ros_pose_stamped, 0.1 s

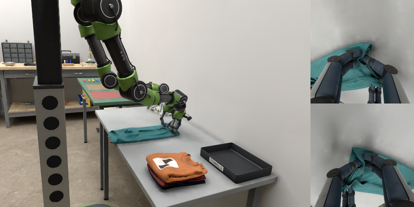R 571 4 824, -17 5 -98, -80 -59 11, 0, tips 0 -8 143, 12 8 144, -12 9 145. L 570 116 825, -17 -5 -98, 83 -54 -11, 0, tips 0 8 142, 12 -8 144, -12 -9 145. Base. Camera -106 -1180 1372, 40 88 -27, 92 -40 5
right_pose: {position: {x: 0.5715, y: 0.0037, z: 0.8245}, orientation: {x: 0.886, y: -0.455, z: -0.089, w: 0.017}}
right_gripper: {position: 0.0000}
right_thumb: {thumb_x: 0.0000, thumb_y: -0.0082, thumb_z: 0.1426}
right_index: {index_x: 0.0115, index_y: 0.0078, index_z: 0.1444}
right_middle: {middle_x: -0.0115, middle_y: 0.0094, middle_z: 0.1447}
left_pose: {position: {x: 0.5701, y: 0.1163, z: 0.8246}, orientation: {x: -0.873, y: -0.480, z: 0.087, w: 0.018}}
left_gripper: {position: 0.0000}
left_thumb: {thumb_x: 0.0000, thumb_y: 0.0076, thumb_z: 0.1424}
left_index: {index_x: 0.0115, index_y: -0.0082, index_z: 0.1442}
left_middle: {middle_x: -0.0115, middle_y: -0.0088, middle_z: 0.1446}
base: {forward: 0.0000, left: 0.0000, turn_left: 0.000}

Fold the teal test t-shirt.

right_pose: {position: {x: 0.5673, y: 0.0029, z: 0.8519}, orientation: {x: 0.892, y: -0.452, z: -0.019, w: -0.009}}
right_thumb: {thumb_x: 0.0000, thumb_y: -0.0020, thumb_z: 0.1400}
right_index: {index_x: 0.0115, index_y: 0.0039, index_z: 0.1431}
right_middle: {middle_x: -0.0115, middle_y: 0.0048, middle_z: 0.1430}
left_pose: {position: {x: 0.5666, y: 0.1166, z: 0.8527}, orientation: {x: -0.881, y: -0.473, z: 0.018, w: -0.011}}
left_thumb: {thumb_x: 0.0000, thumb_y: 0.0014, thumb_z: 0.1395}
left_index: {index_x: 0.0115, index_y: -0.0042, index_z: 0.1427}
left_middle: {middle_x: -0.0115, middle_y: -0.0041, middle_z: 0.1426}
base: {forward: 0.0001, left: 0.0000, turn_left: 0.000}
